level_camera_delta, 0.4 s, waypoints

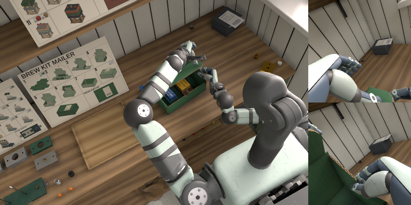R 72 1066 789, -84 13 53, 54 -1 84, 0, tips 10 33 104, 15 44 105, 3 45 106, -10 43 101. L 55 949 787, 39 90 18, 6 18 -98, 69, tips 15 1 105, 18 -81 106, 3 -81 106, -11 -82 102. Base. Camera 2030, -11 85 51, 99 13 0

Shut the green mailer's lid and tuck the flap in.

R500498500500500500501t504519493i501487494m501492496r500500500 L494538492498496505505t496505499i500501500m500501500r500500500 B500500500
